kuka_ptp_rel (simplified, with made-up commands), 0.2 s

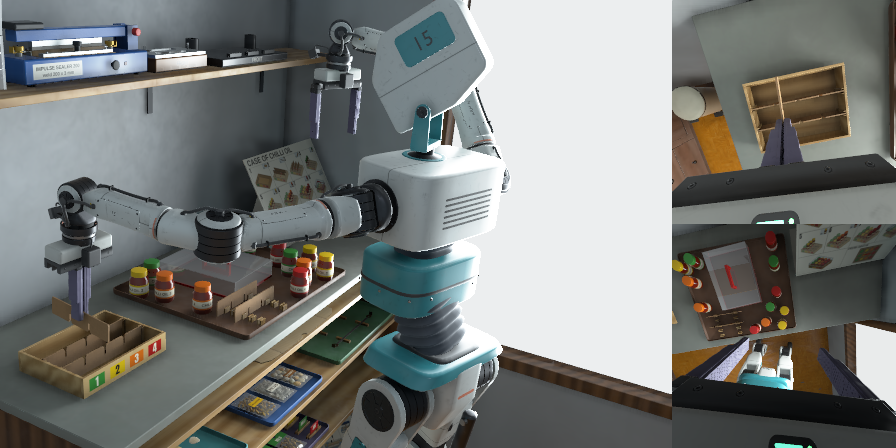R joints 147 8 -122 67 -32 99 -134, 436 -63 1278, 0 0 -100, 0 -100 0, 128. L joints 71 87 -65 64 87 -92 -9, 370 688 981, 7 0 -100, 26 -97 1, 2. Torso joints 391. Base. Camera -920 1262 1679, 67 -67 -33, -69 -72 8

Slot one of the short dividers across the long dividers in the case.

L: PTP_REL {A1 -1.86, A2 -1.31, A3 -0.86, A4 -4.02, A5 0.55, A6 3.14, A7 -0.10}
L: GRIP(0.3)
